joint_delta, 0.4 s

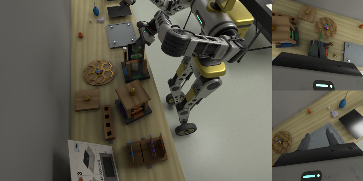R joints 11 42 17 119 -149 92 22, 469 -450 257, 67 -24 -71, -34 -94 0, 54. L joints 111 9 -106 114 -115 83 111, 436 -18 279, 65 3 -76, 4 -100 0, 2. Torso joints 473. Base. Camera 543 707 972, -8 -53 -84, -99 16 -1

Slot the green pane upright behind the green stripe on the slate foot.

L479502479509469494518498
